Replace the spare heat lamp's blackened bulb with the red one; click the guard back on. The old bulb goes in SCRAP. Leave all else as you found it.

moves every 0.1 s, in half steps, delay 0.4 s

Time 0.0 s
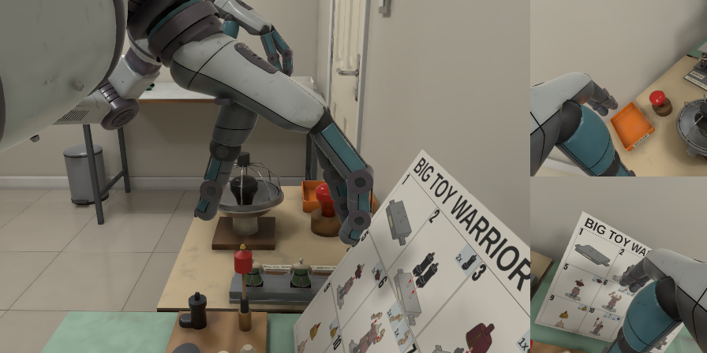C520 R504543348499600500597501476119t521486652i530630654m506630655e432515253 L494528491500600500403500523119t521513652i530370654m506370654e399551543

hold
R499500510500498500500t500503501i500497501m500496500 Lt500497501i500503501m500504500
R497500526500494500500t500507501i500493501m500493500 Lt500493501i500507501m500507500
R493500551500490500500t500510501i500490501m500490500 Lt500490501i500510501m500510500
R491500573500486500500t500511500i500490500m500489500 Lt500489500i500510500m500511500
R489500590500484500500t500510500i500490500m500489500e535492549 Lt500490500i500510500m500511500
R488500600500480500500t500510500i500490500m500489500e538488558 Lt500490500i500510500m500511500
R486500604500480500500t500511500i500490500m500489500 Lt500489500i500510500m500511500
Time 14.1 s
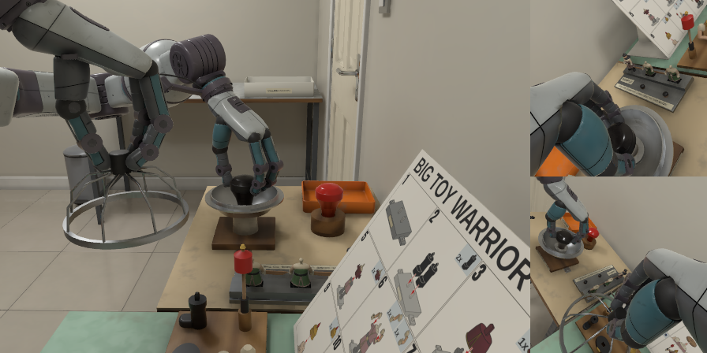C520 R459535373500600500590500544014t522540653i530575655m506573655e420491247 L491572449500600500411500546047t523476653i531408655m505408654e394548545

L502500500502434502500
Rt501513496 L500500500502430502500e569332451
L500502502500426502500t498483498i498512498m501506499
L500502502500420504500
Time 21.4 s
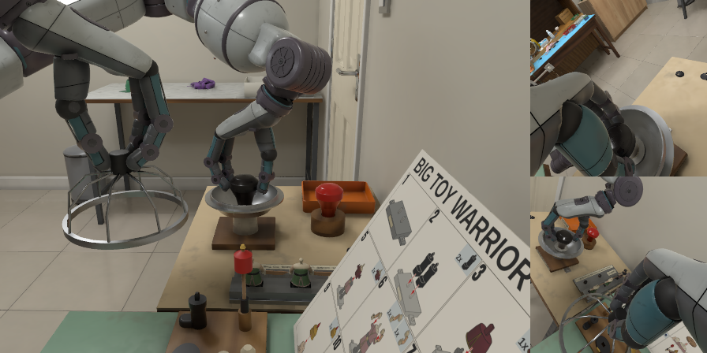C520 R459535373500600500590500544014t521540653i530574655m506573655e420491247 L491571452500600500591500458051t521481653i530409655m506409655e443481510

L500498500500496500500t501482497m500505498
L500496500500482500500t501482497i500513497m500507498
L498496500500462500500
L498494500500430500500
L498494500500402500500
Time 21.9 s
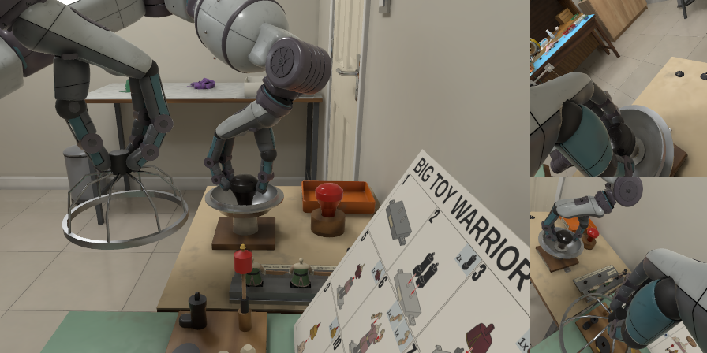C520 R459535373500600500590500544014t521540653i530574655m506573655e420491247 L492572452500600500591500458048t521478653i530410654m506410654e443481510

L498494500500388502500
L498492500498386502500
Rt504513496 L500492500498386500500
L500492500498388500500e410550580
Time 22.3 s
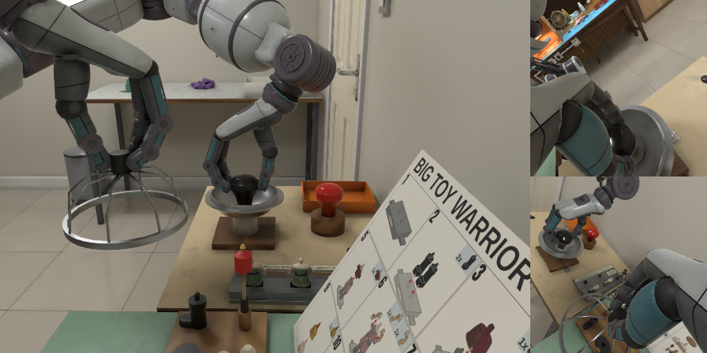C520 R459535373500600500590500544014t521540653i530574655m506573655e420491247 L491572452501600501600499493047t521478653i530411654m505411654e442482512

L500490500498396500500e409556574
L500490500498404498500e409570570
L500490502498414498500
L500490502498422498500
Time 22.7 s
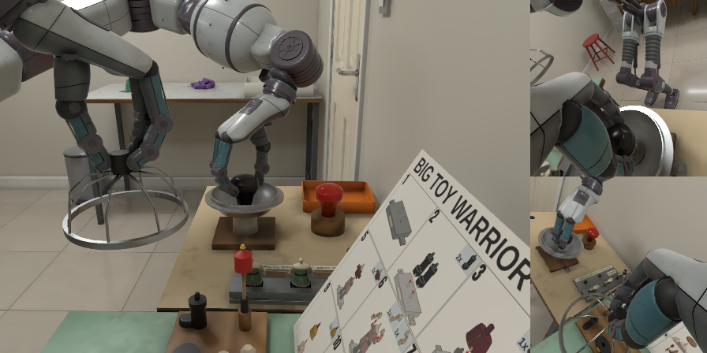C520 R459535373500600500590500544014t521540653i530574655m506573655e420491246 L491572451500600501573499568047t521478653i530410654m505410654e430489525

L500490502500428498500
L500490500500428498500
L502490500498426498500e450664519
L502490502498422498500e455640509
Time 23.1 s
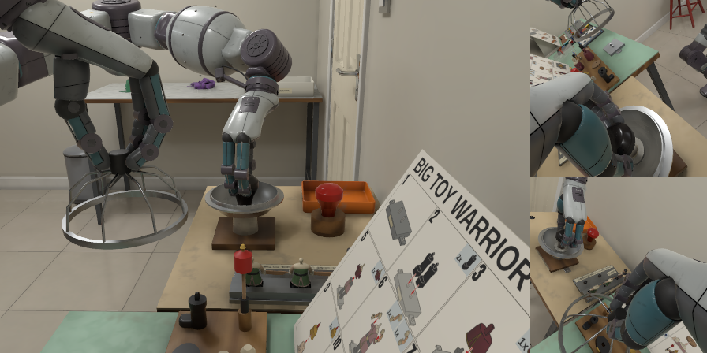C520 R459535373500600500590500544014t522539653i530574655m506572655e420491246 L490572450499600501516499599047t521477653i530409655m505409655e412502539

L500490502500420498500e462600502
Rt501514496 L500490500502416498500e470566501
L502490500502414498500e484534500
L502490502502414498500
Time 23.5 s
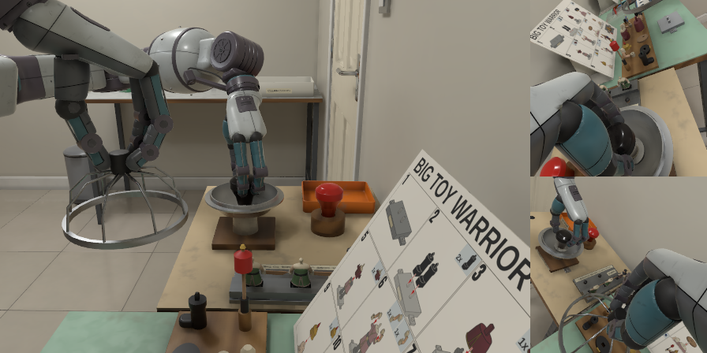C520 R459535373500600500590500544014t522539653i530574655m506572655e420491246 L491572450499600500464500593047t522477653i531409655m505409655e400530545

L502492502502416498500
L502492500502418498500
L502492500502420500500
L502492500504424500500
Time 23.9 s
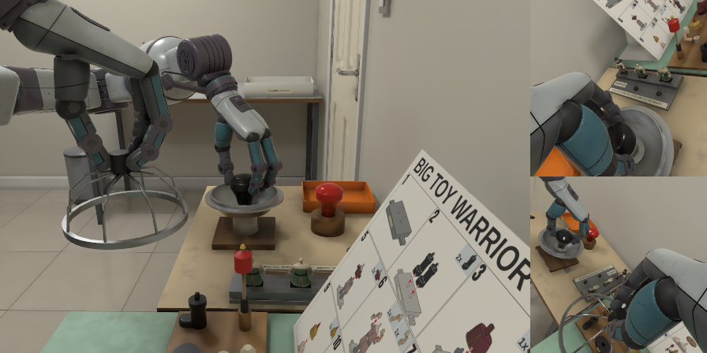C520 R459535373500600500590500544014t522539653i530574655m506572655e420491247 L491572449499600499417499556047t522477653i531409655m505409655e394544546

L502494500504426500500
L500494500502426500500
L500494500500424502500e575346442
L500496500502420502500
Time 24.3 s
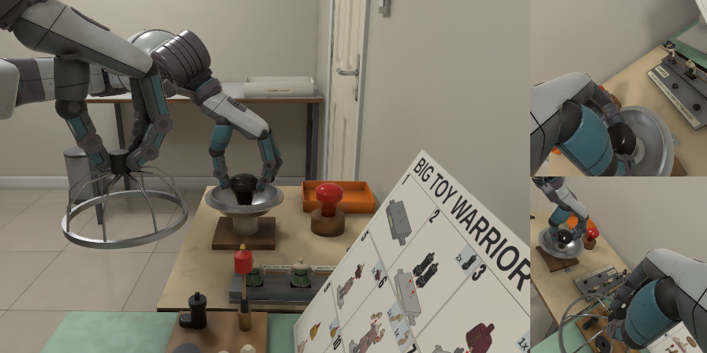C520 R459535373500600500590500544014t522539653i530574655m506572655e420491247 L492571450499600499400499500047t523477653i531410654m505410655e399533546

L500496500502412502500
L500496502502402502500
L500498502502394504500
L500498502502392504500
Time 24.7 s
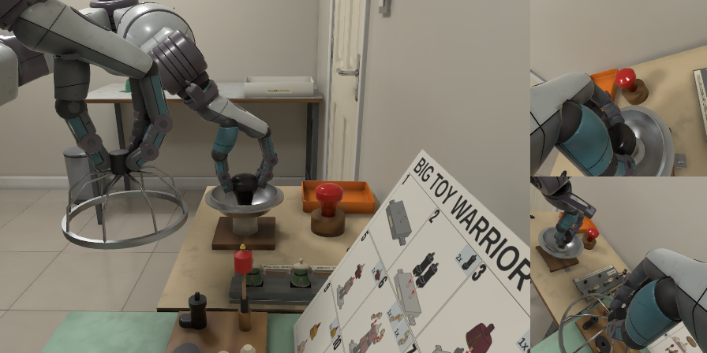C520 R459535373500600500590500544014t522539653i530574655m506572655e420491247 L492571450500600499415499448047t522478653i531410654m505411654e412500538

L500498500502410504500e557456428
L500498500500436502500e533460444
L498498500500466502500
hold
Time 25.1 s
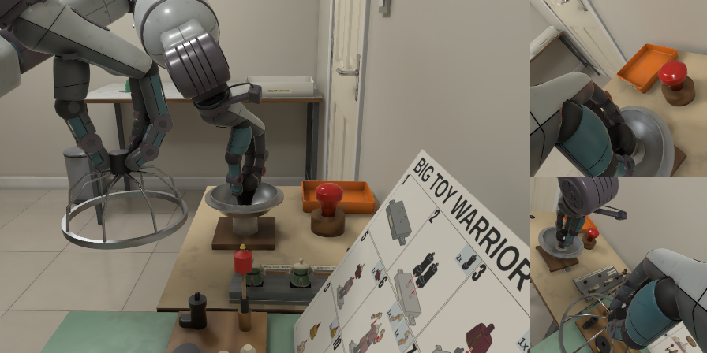C520 R459535373500600500590500544014t522539653i530574655m506572655e420491247 L492571451501600499470500405047t522478653i531410654m505411654e430478520

hold
hold
Lt500491499i499507499m501504499
Lt500499500i500500501m500501500
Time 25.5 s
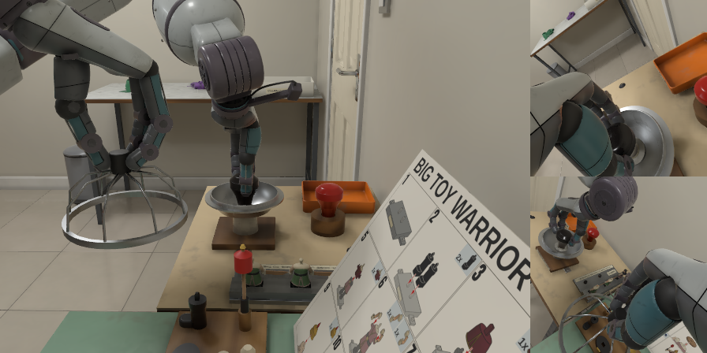C520 R459535373500600500590500544014t522539653i530574655m506572655e420491247 L492570451501600500509500400047t522478653i531410654m505410654e438471509

Lt500501500i500499500m500499500
hold
L500500500t500501500i500500499m500499500
Lt500501500i500499500
Lt500505500i500495500m500495500
Li499493500m500493499
Lt500502500i499495500
Lt500499500m501498500
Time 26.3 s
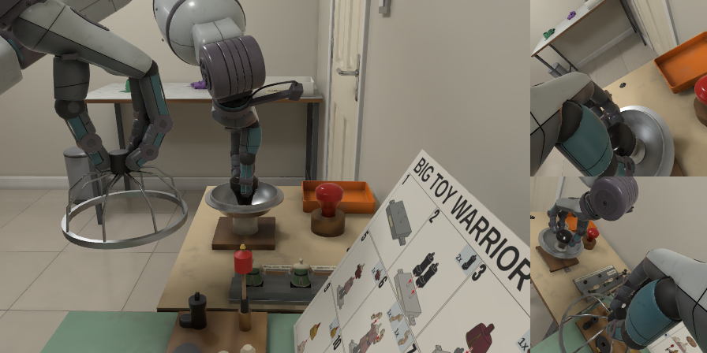C520 R459535373500600500590500544014t522539653i530574655m506572655e420491247 L492570451500600500509500400051t522480653i531408654m505408655e438471508

L500500500500508500500
L500500500500522500500
L500500500500550500500
L500498498498582498500
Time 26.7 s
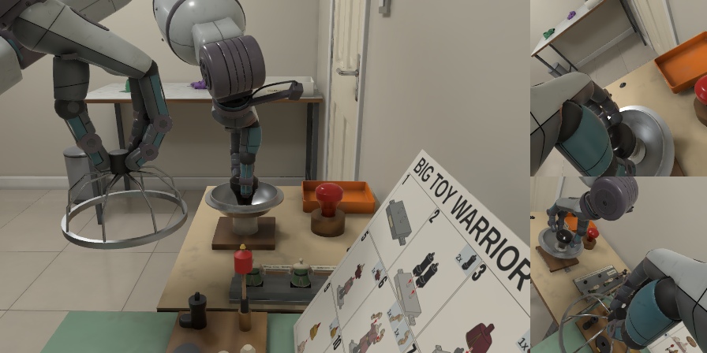C520 R459535373500600500590500544014t522539653i530574655m506572655e420491247 L492570451500600500509500400061t522483653i530402654m505402654e438471508

L498498498498604498500
L496498498498610498500
L496498500498604496500
L498500500498590496500
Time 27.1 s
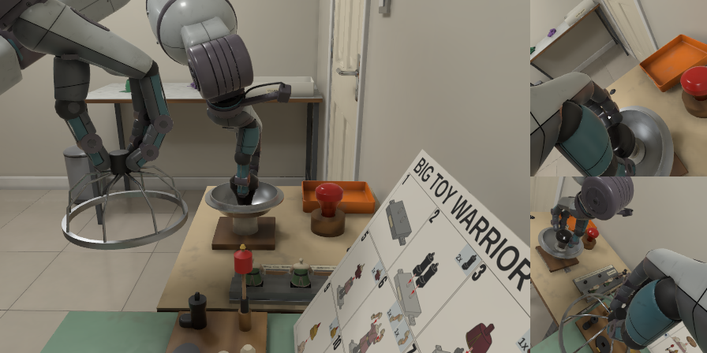C520 R459535373500600500590500544014t522539653i530574655m506572655e420491247 L493570451499600500483500401060t522482653i530402655m506402655e436471511

L498500500498578496500
L500500500498570498500
L498500500498564498500
L498500500498560498500
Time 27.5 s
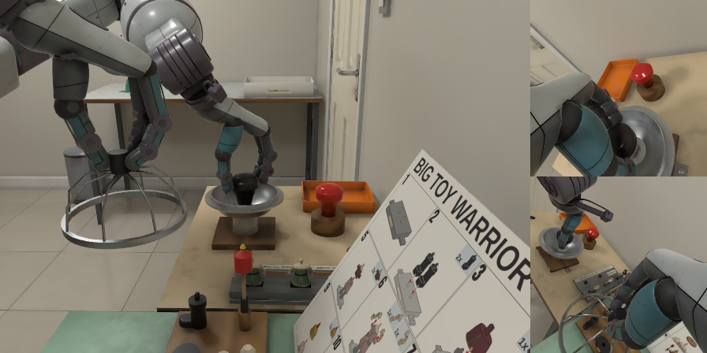C520 R459535373500600500590500544014t522539653i530574655m506572655e420491247 L492570450499600500421500439060t522482653i530402655m506402655e420483529

L498500498498558498500e456674523
L500500500498562498500e461642508
L500500502498570498500
L498500502498576500500
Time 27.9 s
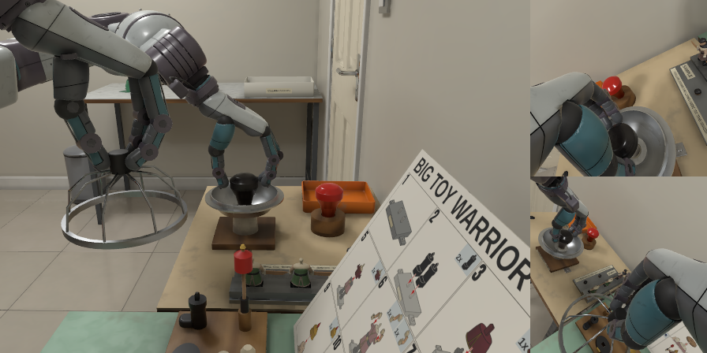C520 R459535373500600500590500544014t522539653i530574655m506572655e420491246 L492570450499600501401500484060t522482653i530402655m506402655e405510543

L498498502498580500500
L498500502500584500500
Rt500513497 L498500502498586500500e508474501
L500500502498584500500
